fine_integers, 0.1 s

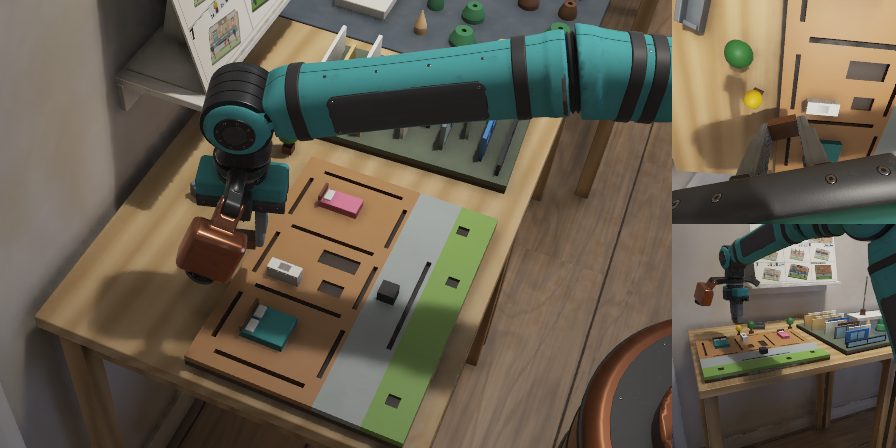R 850 -7 855, 1 0 -100, -100 0 -1, 31. Camera 702 810 1830, 2 -66 -75, -99 -9 5
85020,-721,85452,-22164,22224,-96,3122

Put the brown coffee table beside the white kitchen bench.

78155,535,84646,-20150,24080,-93,19
